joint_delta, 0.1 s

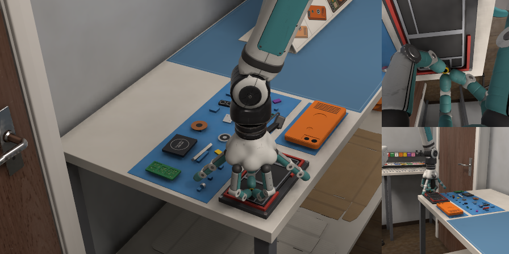R joints -41 47 110 1 22 -91, 423 313 32, 0 0 -100, -65 76 1, 11, tips 0 -14 133, 110 -36 132, 8 11 133, -8 11 134, -110 -36 132. Torso joints 818. Base. Camera -211 1068 874, 60 -57 -57, -72 -69 -6

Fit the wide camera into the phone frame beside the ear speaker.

R499498501500501687497t500501499i500500500m499498499r501498499l500500500
